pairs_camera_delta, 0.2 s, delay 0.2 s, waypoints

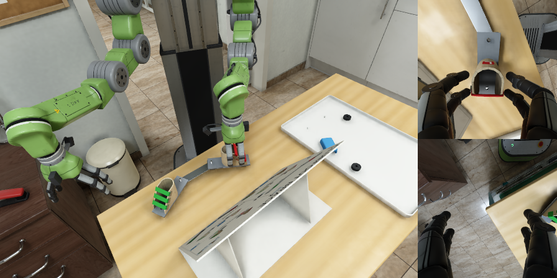R -365 147 726, 10 69 72, 99 -14 0, 126, tips 18 -74 147, 18 74 147, -18 74 147, -18 -74 147. L 84 48 850, 10 69 72, -6 -72 70, 65, tips 18 41 146, 18 -40 146, -18 -40 146, -18 41 146. Base. Camera 713, -10 -69 -72

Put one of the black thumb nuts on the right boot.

R: position x=+0 y=+0 z=+0 rotation rx=-0.1 ry=+0.0 rz=+0.0 | L: position x=+55 y=-46 z=-33 rotation rx=+2.2 ry=+12.6 rz=+13.3 grip=+1 thumb thumb_x=+0 thumb_y=-1 thumb_z=+0 index index_x=+0 index_y=+0 index_z=+0 middle middle_x=+0 middle_y=+0 middle_z=+0 ring ring_x=+0 ring_y=+0 ring_z=+0 | base forward=+0 left=+0 turn_left=+0.0
